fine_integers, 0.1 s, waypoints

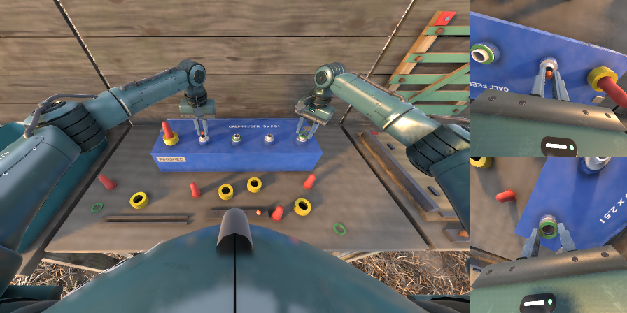R 580 -267 169, 0 1 -100, 70 71 1, 36. L 580 124 176, 1 1 -100, -1 100 1, 15. Base. Head 0 48. Camera 108 0 555, 67 0 -74, 0 -100 0
58043,-26741,16942,-11953,-29037,-193,3563,58000,12379,17608,-86,31360,228,1471,0,0,0,-12,8352

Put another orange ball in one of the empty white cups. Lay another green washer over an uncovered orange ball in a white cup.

58032,-26735,16576,-12047,-28939,-135,2655,57960,12349,17457,-89,31294,260,1156,-68,9,0,-4,8329
